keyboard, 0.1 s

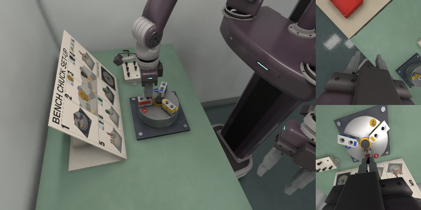R -18 479 454, 0 100 0, 16 0 -99, 11. L 267 395 132, -22 94 -27, -78 -1 63, 48. Base. Camera 624, 3 77 63, 100 -4 0

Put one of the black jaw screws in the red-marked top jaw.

R> d1 f2 s1 x11
